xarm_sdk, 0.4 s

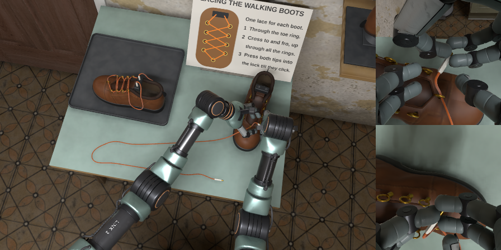R 717 -157 874, 34 7 -94, -88 -32 -35, 0, tips 0 -7 129, 12 5 130, -12 6 130. L 717 -117 885, 24 -65 -72, -97 -21 -14, 36, tips 0 27 146, 12 -26 147, -12 -26 146. Base. Camera 168 -48 2144, 35 11 -93, 32 -95 1
right.set_servo_cartesian([716.9, -157.3, 873.7, -159.5, -2.6, -71.2])
right.set_gripper_position(0)
right.move_thumb(0.0, -7.1, 129.2)
right.move_index(11.5, 4.9, 130.3)
right.move_middle(-11.5, 6.5, 130.4)
left.set_servo_cartesian([716.6, -116.9, 885.4, -169.4, -42.7, -84.9])
left.set_gripper_position(241)
left.move_thumb(0.0, 26.9, 145.6)
left.move_index(11.5, -26.1, 146.6)
left.move_middle(-11.5, -25.8, 146.3)
base.move(0.0, 0.0, 0.0)

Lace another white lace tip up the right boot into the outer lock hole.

right.set_servo_cartesian([717.4, -156.6, 874.5, -159.6, -2.5, -71.2])
right.move_thumb(0.0, -6.1, 128.4)
right.move_index(11.5, 4.3, 130.0)
right.move_middle(-11.5, 4.4, 129.3)
left.set_servo_cartesian([716.9, -116.0, 885.2, -169.4, -42.6, -84.9])
left.set_gripper_position(239)
left.move_thumb(0.0, 26.3, 145.5)
left.move_index(11.5, -25.4, 146.5)
left.move_middle(-11.5, -25.5, 146.3)
base.move(0.1, 0.1, 0.0)
